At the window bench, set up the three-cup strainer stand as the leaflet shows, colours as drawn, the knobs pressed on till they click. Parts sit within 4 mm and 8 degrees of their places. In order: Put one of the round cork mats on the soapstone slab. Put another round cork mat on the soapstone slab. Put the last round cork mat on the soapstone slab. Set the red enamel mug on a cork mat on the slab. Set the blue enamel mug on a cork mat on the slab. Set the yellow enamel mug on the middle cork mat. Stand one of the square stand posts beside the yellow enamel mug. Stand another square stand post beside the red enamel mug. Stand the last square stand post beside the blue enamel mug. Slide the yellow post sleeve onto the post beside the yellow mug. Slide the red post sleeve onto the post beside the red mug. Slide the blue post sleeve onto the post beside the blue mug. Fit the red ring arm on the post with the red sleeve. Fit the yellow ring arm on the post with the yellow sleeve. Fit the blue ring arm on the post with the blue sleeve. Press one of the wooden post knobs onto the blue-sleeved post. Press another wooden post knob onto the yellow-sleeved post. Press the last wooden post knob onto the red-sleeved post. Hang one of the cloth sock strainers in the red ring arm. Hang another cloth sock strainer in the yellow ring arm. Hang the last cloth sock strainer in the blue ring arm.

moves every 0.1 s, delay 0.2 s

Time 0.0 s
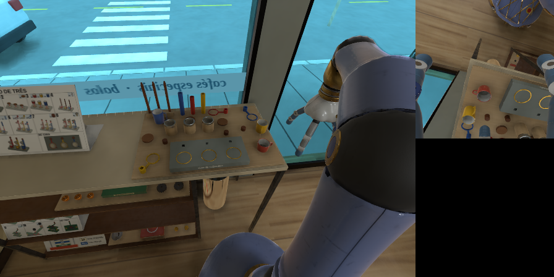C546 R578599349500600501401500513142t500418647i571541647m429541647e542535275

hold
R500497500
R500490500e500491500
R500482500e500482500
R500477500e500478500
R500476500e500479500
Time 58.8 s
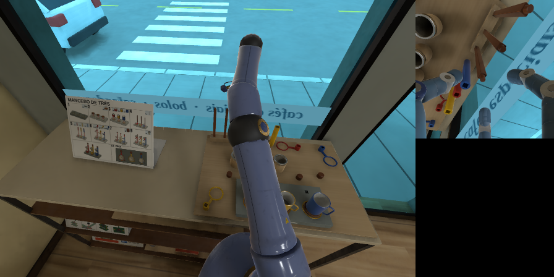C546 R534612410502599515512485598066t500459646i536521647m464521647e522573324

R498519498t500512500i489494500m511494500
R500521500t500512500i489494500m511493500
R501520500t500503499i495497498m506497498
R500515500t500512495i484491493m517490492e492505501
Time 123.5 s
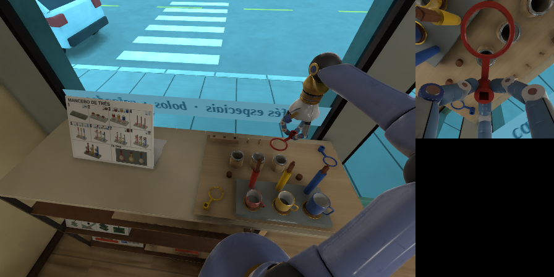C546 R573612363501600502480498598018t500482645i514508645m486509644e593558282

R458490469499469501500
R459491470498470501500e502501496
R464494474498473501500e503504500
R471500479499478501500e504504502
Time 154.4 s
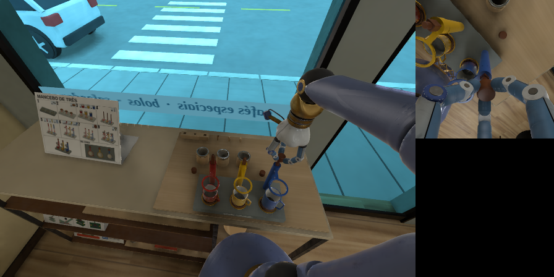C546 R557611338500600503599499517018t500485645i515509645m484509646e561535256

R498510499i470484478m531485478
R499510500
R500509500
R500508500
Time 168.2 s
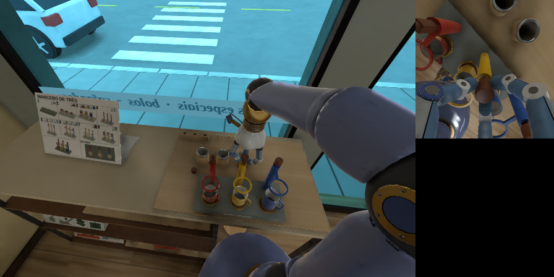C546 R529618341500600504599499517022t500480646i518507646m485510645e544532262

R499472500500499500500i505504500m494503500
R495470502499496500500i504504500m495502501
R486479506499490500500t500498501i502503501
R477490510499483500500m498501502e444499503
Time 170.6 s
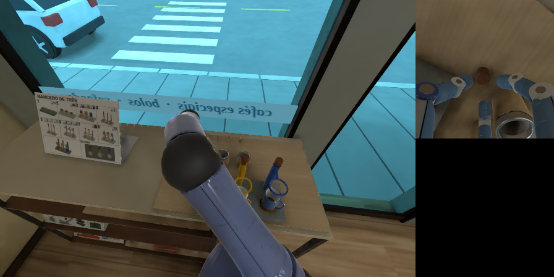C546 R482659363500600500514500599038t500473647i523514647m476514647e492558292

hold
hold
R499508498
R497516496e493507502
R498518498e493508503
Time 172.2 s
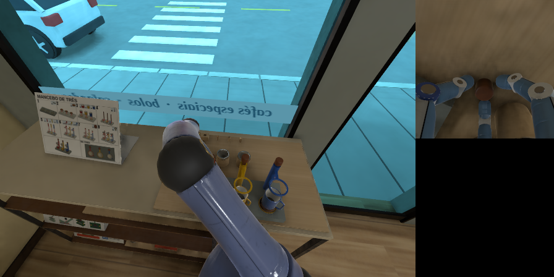C546 R481667363500600500514500599032t500476647i521512647m479512647e489562293

Rt500519489i476486484m524486484
R500498500t500524487i471483480m529484479
R500491499t500524486i471483479m530484478
R500481499
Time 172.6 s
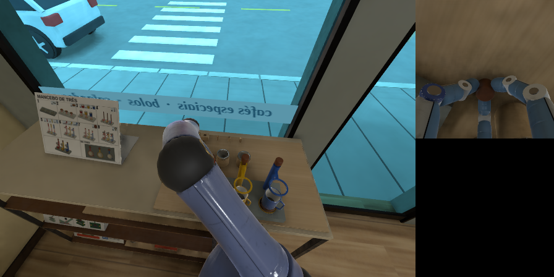C546 R481667363500600500514500599019t500483645i515509645m485508646e489562293

R500468500m530483478
R499458500
R500452500
R501449499499500500500
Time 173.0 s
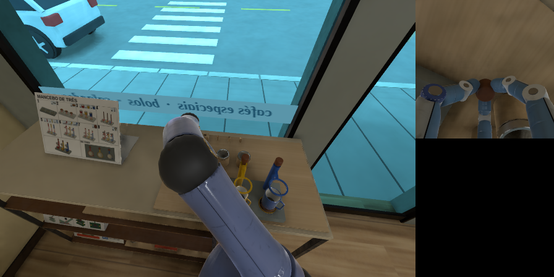C546 R481659362500600501514499599018t500484645i515509645m485508645e491558291

R503448497e512486488
R506449495500498500500e512486486
R512451490500496500500
R518455485500493499500
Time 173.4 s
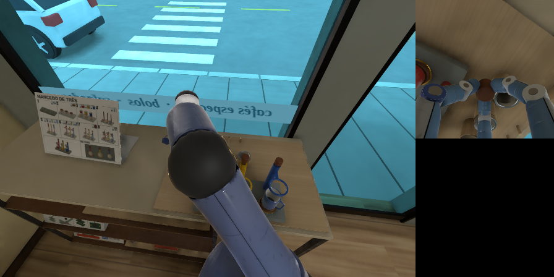C546 R482637362500600501514499599018t500484645i515509645m485508645e497551285

R526464478500490499500
R531472473500489499500
R531479472500489499500
R527486476500490499500
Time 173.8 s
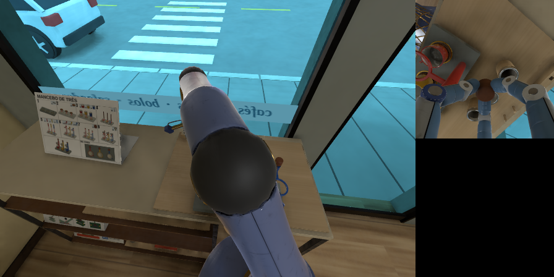C546 R490618356500600502504498600018t500484645i515509645m485508645e508542276

R519494484500493499500
R511499491500496499500
hold
R501500498
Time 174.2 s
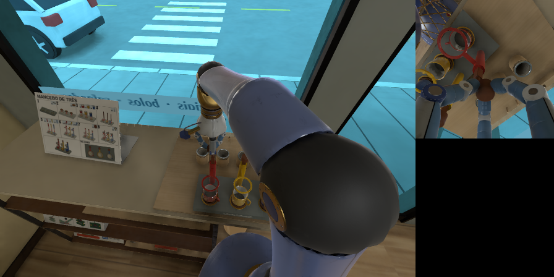C546 R501611346500600504490496599018t500484645i515509645m485508645e523535267

hold
hold
R500504499
R500508497
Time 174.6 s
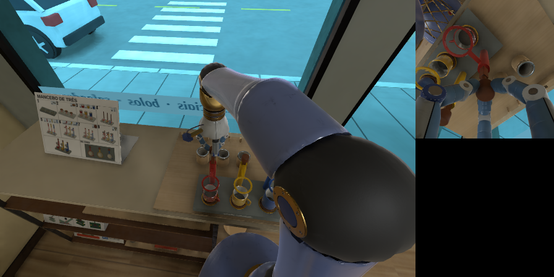C546 R502611345500600503489497599018t500484645i515509645m485508645e525534266

R500510497
R500510499
R500510500
R500509500
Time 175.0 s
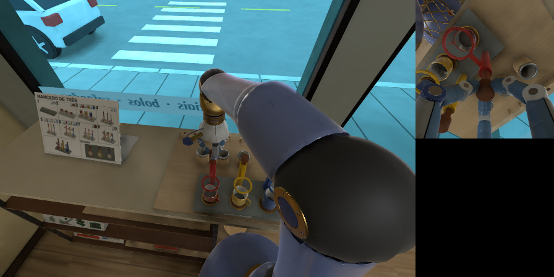C546 R502615344500600503489497599018t500484645i515509645m485508645e525534266

R500508500
R500510500
R500509500499500500500t500523487i472482479m530484478
R500508500
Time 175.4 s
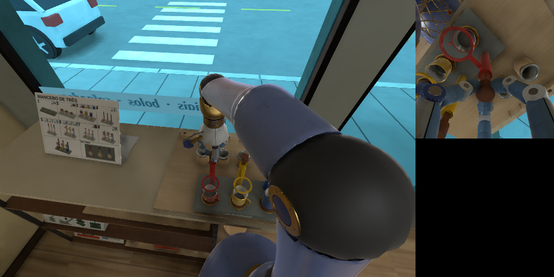C546 R502617344500600504489496599017t500484645i515509645m485508645e524534267

hold
hold
R500502500
R500496500
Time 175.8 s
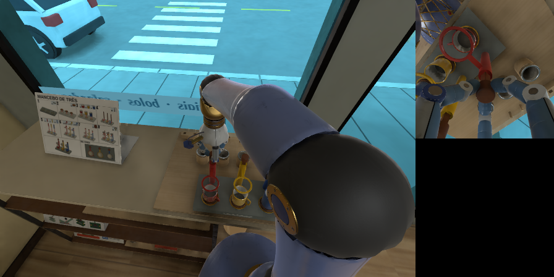C546 R502618344500600503489497599017t500484645i515509645m486509645e524534267

R500493500
R500490500t500524486i470484479m529483479
R500492500
hold
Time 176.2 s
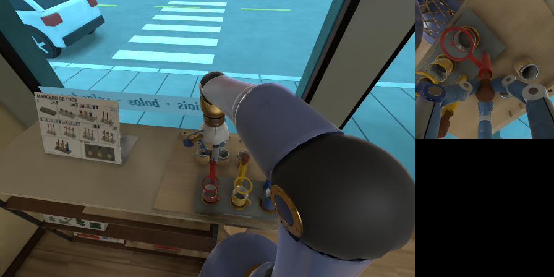C546 R502615344500600503489497599017t500484645i515508645m486509645e525534266

R500499500
hold
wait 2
R500504500t500519489i476485484m525486483
R500508500t500516492i479487488m521488487
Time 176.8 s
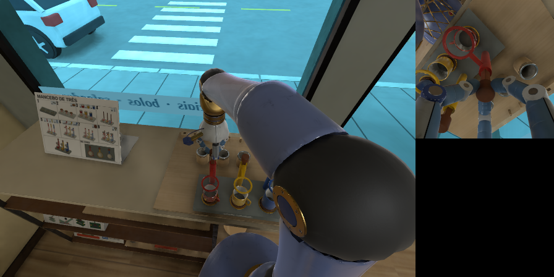C546 R502614344500600503489497599017t500484645i515509645m485508645e525534266

R500508500t500514493i482489490m518490489
R500506500t500512494i484490491m516491491
R500504499t500511495i485491492m515492492
Rt500510495i486492493m513493493
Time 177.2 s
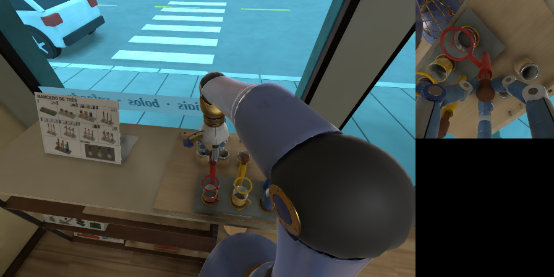C546 R502617344500600503489497599018t500484645i516509645m485509645e524534266

R500502500t500509496i487493494m512493494
Ri488493494m512494494
Rt500507497i491495496m509495496
Rt500502499i497498499m503498499
Rt500499500i501500500m499500500
Rt500499500i501500500m499501500
R500500500t500498500i501501500m499501500
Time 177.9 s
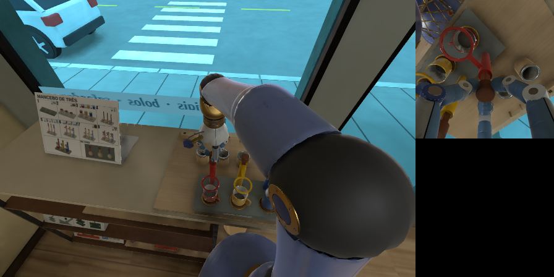C546 R502617344500600503489497599019t500483646i516509646m485509646e524534267

R500491500t500498500i502501500m499501500
R500482500t500494500i505503500m495503500
R499477502t500488500i510506500m490506500
R498478507t500483501i514508501m486508501e492501502
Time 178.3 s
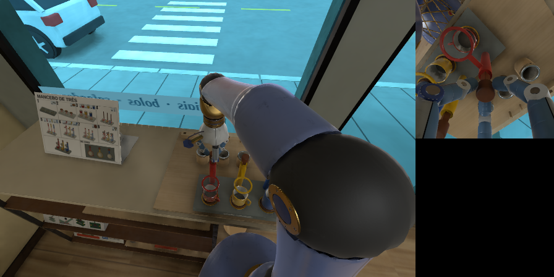C546 R502616344500600503489497599024t500481646i518510646m483510646e525534266

R495486519500502500500t500482501i515509501m484509501
R490494532499503500500
R488499543499504500500t500493500m493504500
R486503548499504500500
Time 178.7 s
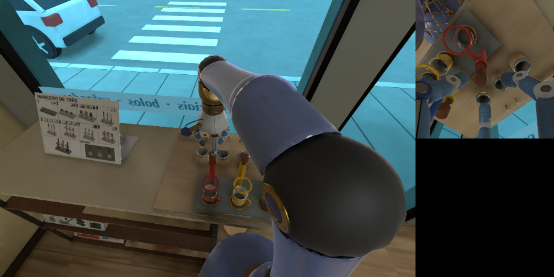C546 R501607348500600503490497599055t500464647i531517647m470518647e521535268

R487511548500504501500
R488520546500504501500
R490532537
R493542527501502501500
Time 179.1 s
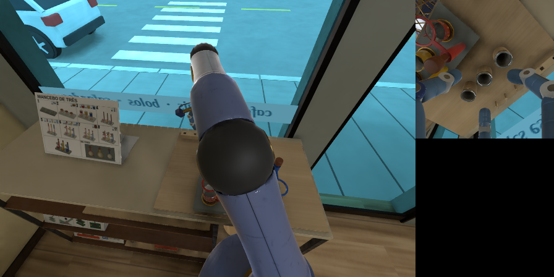C546 R495609367501600500496500600069t500457647i536521647m463521647e506546286

R496548515e488518514
R499551507e487514507
R499550502501500500500
R500545500
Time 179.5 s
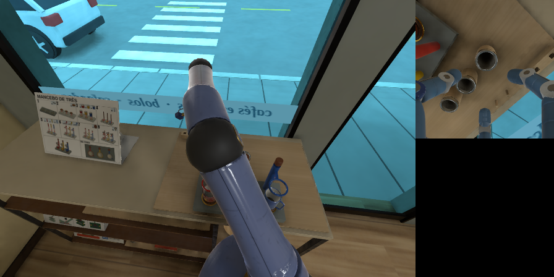C546 R492626379500600499499501600069t500457647i536521647m463522647e500557299

R501534499
R501522499
R500511500
hold
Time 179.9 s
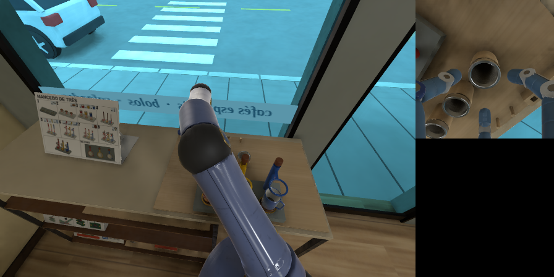C546 R492645380500600500499500600069t500457647i536521647m463522647e497562301

hold
hold
hold
R500507499
R499514498
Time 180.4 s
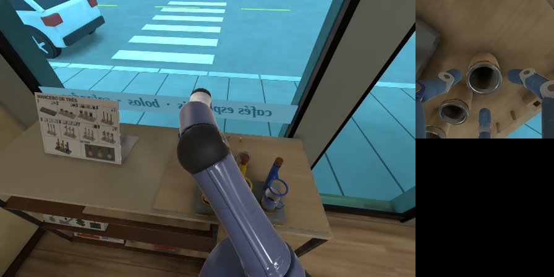C546 R492648380500600500499500600069t500457647i536521647m463522647e497562302

R499516498
R500514499
R501508500
hold
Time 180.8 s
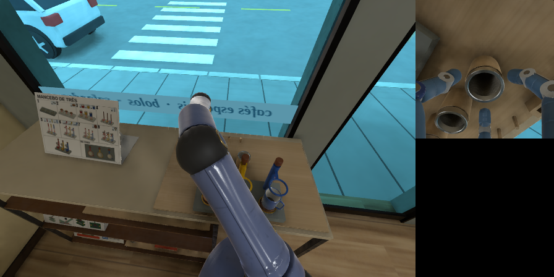C546 R491653379500600500499500600069t500457647i536521647m463522647e496564302

R500500500
hold
Rt500503500i497498500m503498500
Rt500505500i495497500m505497500
Rt500505500
Rt500505500i495497500m505497500
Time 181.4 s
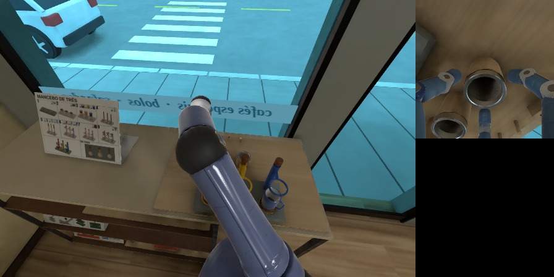C546 R491655379500600500499500600069t500457647i536521647m463521647e495564303

Rt500505500m504497500
Rt500504499i495497498m505497498
Rt500509498i487493496m512493496
Rt500509497m513493495
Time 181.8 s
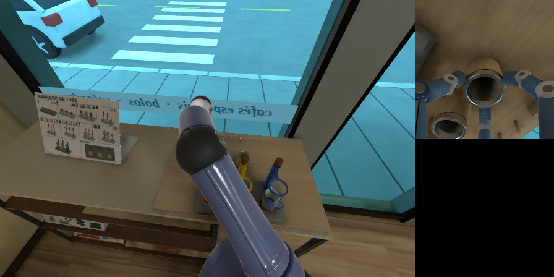C546 R491655379500600500499500600056t500464647i531518647m469518647e495564303

R500498500i488493496m512494496
R500491500
R500482500i489494497m511494497
R501476500
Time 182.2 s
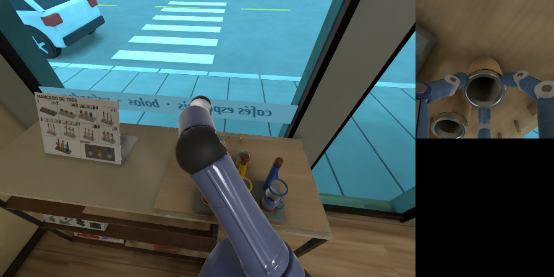C546 R491655379500600500499500600051t500466646i529516646m470517646e496564303

R501473500
R500467500e503493495
R500462499
R500455499
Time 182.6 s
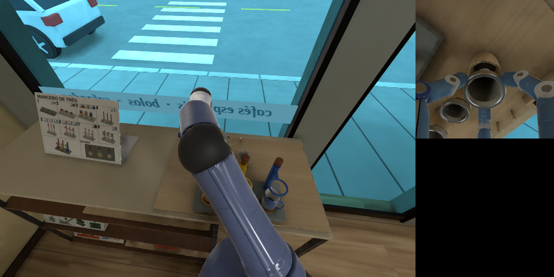C546 R492645379500600501499499600052t500466646i529516646m470517646e497561301

R500451499
R501450494
R502451487
R504454477
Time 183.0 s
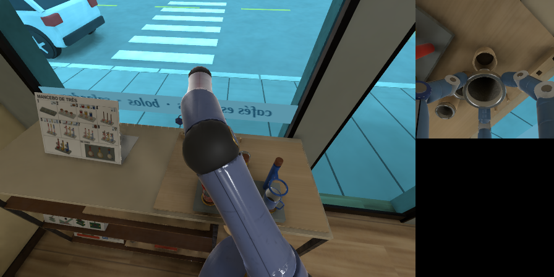C546 R491626379500600501499499600052t500466646i529516646m470517646e500556298

R505460469500500500500e509478470
R506468461501500500500
R507475455
R508480451501500499500
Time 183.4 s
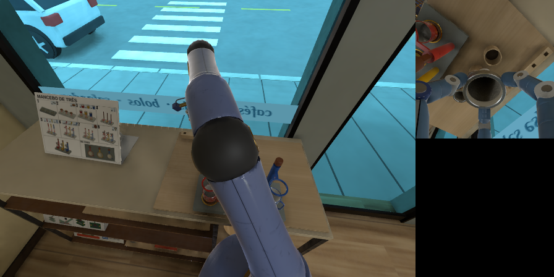C546 R493606370500600501499499600052t500466646i529516646m470517646e505548288

R508484450
R508490449500500499500
R508498450500500499500
R507512456
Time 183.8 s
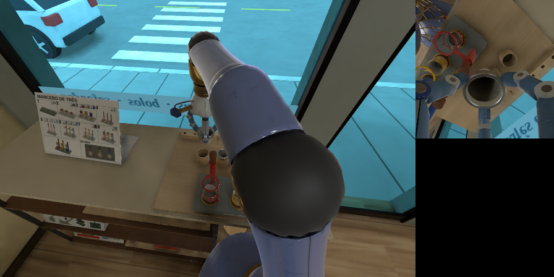C546 R497596347500600505499495600051t500466646i529516646m470517646e525534265

R505526464500500499500
R503537476
R501540487
R500533494
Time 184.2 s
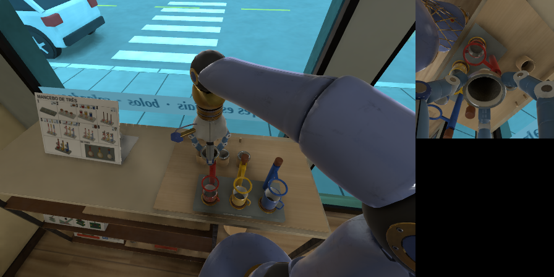C546 R499601331501600506500494600051t500466646i529516646m470517646e544532260

R500522498
R501511499
hold
hold
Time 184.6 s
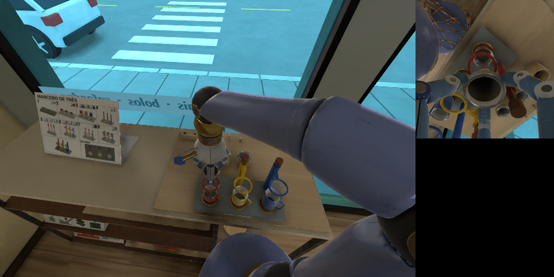C546 R500616327501600506499494600051t500466646i529516646m470517646e544532259

hold
hold
R500506500501500500500
R500513500
R500519500501500500500
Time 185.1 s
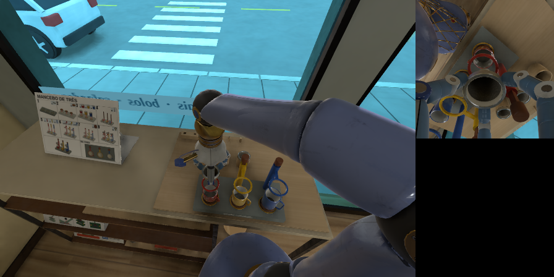C546 R500617327501600506499494600051t500466646i529516646m470517646e544532259

R500523500
R500524500
R500522500
R500516500
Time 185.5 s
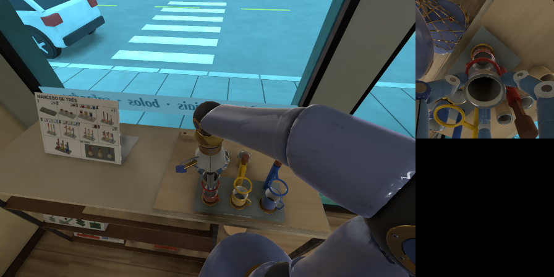C546 R500625327501600507500493600051t500466646i529516646m470517646e541532260

R501510499
R501505500
R500501500
hold
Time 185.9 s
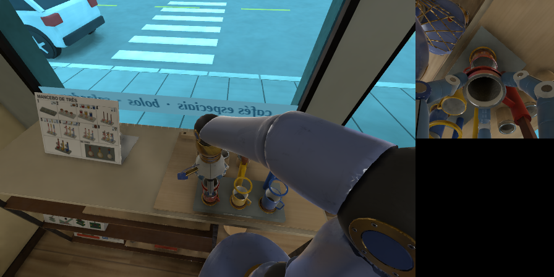C546 R500632327501600507499493600051t500466646i529516646m470517646e536532261

hold
Rt500506499i491496497m509496498
Rt500502499i497498499m503499499
Rt500499500i501500500m499500500
R500499500t500499500i501501500m499501500
R500490500t500498500i502501500m499501500
R500479500t500498500i502501500m498501500
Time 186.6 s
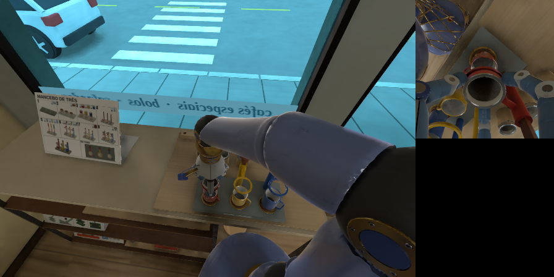C546 R500632327501600507499493600054t500465646i530517646m469517646e536532261

R501467503t500494500i506503500m495503500
R503458509i506504500m495503500e515500500
R507458521499500500500t500495500m496503500e499500503
R510465533498500500500
